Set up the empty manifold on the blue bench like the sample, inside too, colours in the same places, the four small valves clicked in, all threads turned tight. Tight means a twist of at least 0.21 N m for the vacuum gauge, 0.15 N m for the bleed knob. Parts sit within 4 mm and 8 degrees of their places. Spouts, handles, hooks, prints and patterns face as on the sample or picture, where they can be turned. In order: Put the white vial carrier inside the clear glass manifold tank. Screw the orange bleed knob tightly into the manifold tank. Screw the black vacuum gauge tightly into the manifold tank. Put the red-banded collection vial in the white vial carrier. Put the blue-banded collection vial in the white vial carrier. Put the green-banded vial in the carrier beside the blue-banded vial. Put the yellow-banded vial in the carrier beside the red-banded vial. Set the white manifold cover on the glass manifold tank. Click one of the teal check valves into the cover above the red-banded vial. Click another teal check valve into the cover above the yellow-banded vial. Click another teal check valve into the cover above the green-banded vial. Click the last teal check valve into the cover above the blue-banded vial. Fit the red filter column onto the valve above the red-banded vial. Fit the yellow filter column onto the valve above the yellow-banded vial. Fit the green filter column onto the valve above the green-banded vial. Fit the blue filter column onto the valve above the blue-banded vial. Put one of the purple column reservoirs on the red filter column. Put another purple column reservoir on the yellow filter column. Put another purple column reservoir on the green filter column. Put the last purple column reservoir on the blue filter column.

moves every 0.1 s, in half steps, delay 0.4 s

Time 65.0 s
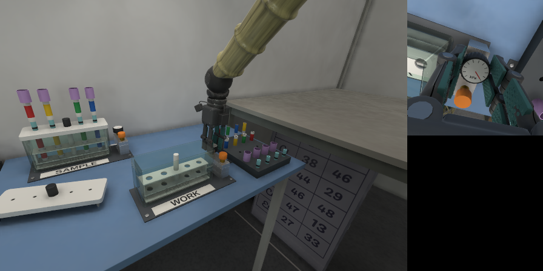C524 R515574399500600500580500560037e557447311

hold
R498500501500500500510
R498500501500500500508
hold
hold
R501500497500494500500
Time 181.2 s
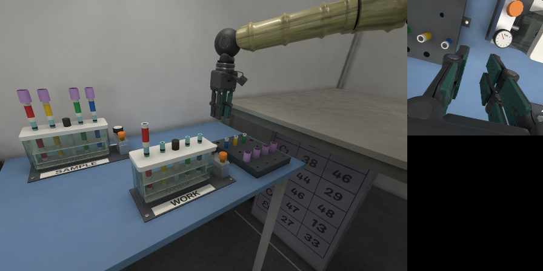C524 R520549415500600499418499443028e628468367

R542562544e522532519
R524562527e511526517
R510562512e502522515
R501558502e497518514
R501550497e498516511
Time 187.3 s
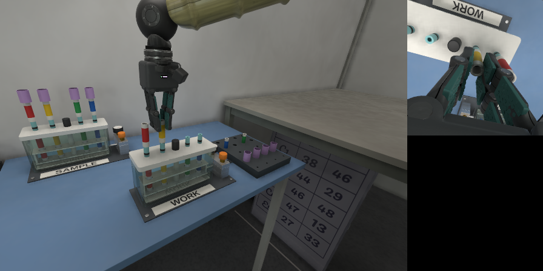C524 R476543366500600500418500443016e591455350

hold
hold
R500500500500500500512
hold
hold
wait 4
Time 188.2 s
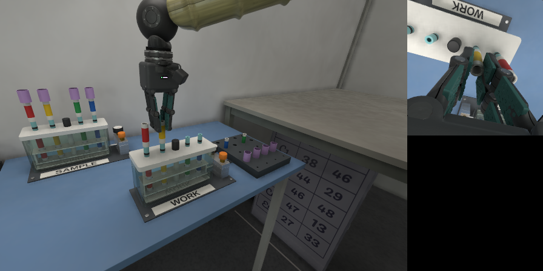C524 R476543366500600500418500443016e591455350

R499500498
R499496498
R499482498
R500466500
R503448501
R508438505e515490490
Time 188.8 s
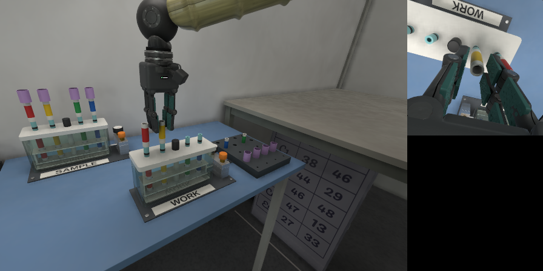C524 R476543366500600500418500443028e591455350

R520446520e526494500
R539466539e537498510
R557486561e551504520
R570502574e560510528
R575514578e565516532
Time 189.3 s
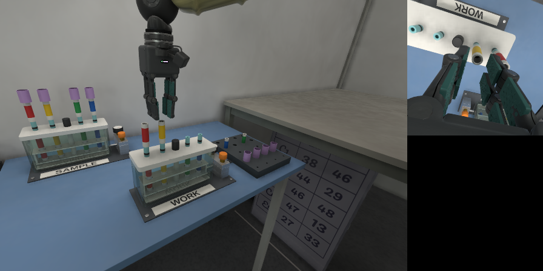C524 R476533366500600500418500443028e593453348

R578522578e564520530
R578528578e561522530
R575530578e559524529
R575532578e556524529
R574534576e555526527
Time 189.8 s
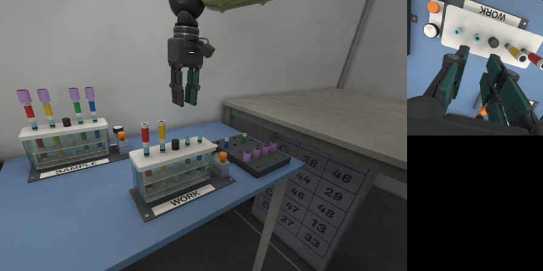C524 R492530382500600500418499443028e607455353

R574536576e553528528
R574538576502500499500e551530525
R574538576e550532523
R573538574e547534522
R573540574e544534522
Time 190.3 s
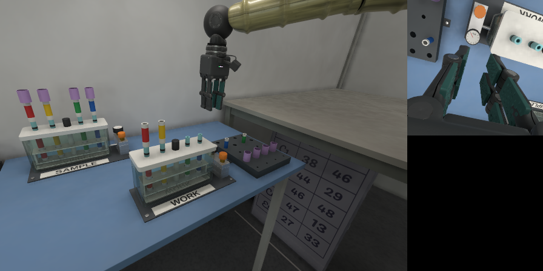C524 R513538404500600499418499443028e624462362

R571544575e542534521
R570548574e538536523
R568552570e536536522
R563558562e532536520
R553562554e524538520
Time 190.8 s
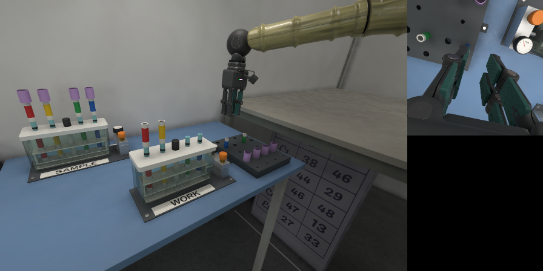C524 R533549424500600499418499443028e637471368

R535568537e515534519
R519568519e505526516
R506566506e500522514
R500558500e497520514
R499542498
